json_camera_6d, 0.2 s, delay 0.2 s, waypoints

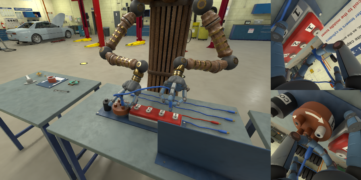R -74 106 802, -41 91 6, 69 36 -63, 0, tips 0 -7 157, 116 0 177, 0 6 157, -116 0 177. L 199 85 700, -30 91 -29, 92 19 -35, 10, tips 0 14 162, 115 0 177, 0 -15 163, -116 0 176. Base. Camera 592, -2 -86 -51
{"right": {"position": [-0.074, 0.106, 0.802], "rotation": [0.596, 0.217, 0.773, 0.689, 0.356, -0.632], "gripper": 0.000, "thumb": [0.000, -0.007, 0.157], "index": [0.116, 0.000, 0.177], "middle": [0.000, 0.006, 0.157], "ring": [-0.116, 0.000, 0.177]}, "left": {"position": [0.199, 0.085, 0.700], "rotation": [0.263, 0.369, 0.891, 0.918, 0.187, -0.349], "gripper": 0.010, "thumb": [0.000, 0.014, 0.162], "index": [0.115, 0.000, 0.177], "middle": [0.000, -0.015, 0.163], "ring": [-0.116, 0.000, 0.176]}, "base": [0.000, 0.000, 0.000]}

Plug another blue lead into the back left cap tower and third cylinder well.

{"right": {"position": [-0.073, 0.105, 0.801], "rotation": [0.593, 0.217, 0.775, 0.691, 0.357, -0.629], "gripper": 0.000, "thumb": [0.000, -0.005, 0.163], "index": [0.146, 0.000, 0.157], "middle": [0.000, 0.003, 0.164], "ring": [-0.146, 0.000, 0.158]}, "left": {"position": [0.199, 0.085, 0.700], "rotation": [0.263, 0.370, 0.891, 0.918, 0.187, -0.349], "gripper": 0.000, "thumb": [0.000, 0.000, 0.151], "index": [0.115, 0.000, 0.177], "middle": [0.000, 0.008, 0.143], "ring": [-0.117, 0.000, 0.176]}, "base": [0.000, 0.000, 0.000]}
